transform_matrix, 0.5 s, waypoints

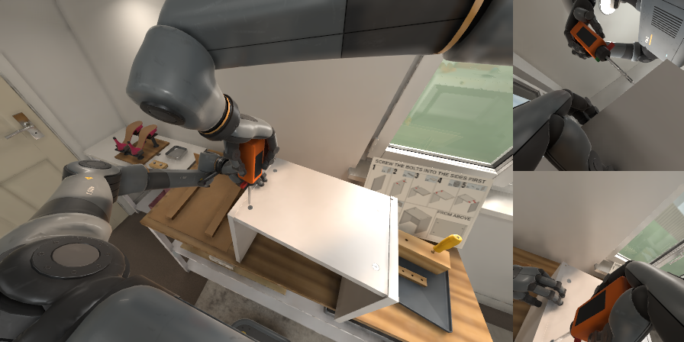R 383 152 1273, 4 -4 -100, 90 -42 5, 35, tips 8 19 122, 25 69 125, 6 73 126, -14 61 121. L 479 175 1078, -12 -88 -45, 9 44 -89, 66, tips 17 -6 124, 27 -88 125, 6 -88 124, -13 -40 67. Base. Head 22 45. Camera 120 31 1532, 66 26 -71, 37 -93 0
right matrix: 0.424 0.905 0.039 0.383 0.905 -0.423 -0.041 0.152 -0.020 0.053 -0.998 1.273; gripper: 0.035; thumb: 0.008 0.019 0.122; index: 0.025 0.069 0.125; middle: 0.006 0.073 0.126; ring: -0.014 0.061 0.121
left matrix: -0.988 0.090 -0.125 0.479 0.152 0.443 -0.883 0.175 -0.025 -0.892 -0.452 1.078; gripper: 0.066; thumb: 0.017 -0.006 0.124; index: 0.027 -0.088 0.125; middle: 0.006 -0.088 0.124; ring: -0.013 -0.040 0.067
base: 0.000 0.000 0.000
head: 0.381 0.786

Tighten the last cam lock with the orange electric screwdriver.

right matrix: 0.424 0.905 0.037 0.388 0.906 -0.422 -0.041 0.152 -0.021 0.051 -0.998 1.267; gripper: 0.020; thumb: 0.014 0.051 0.113; index: 0.024 0.047 0.117; middle: 0.006 0.058 0.121; ring: -0.013 0.061 0.121
left matrix: -0.988 0.076 -0.135 0.479 0.155 0.446 -0.882 0.171 -0.007 -0.892 -0.452 1.060; gripper: 0.051; thumb: 0.021 -0.034 0.121; index: 0.024 -0.054 0.119; middle: 0.006 -0.056 0.115
head: 0.379 0.786
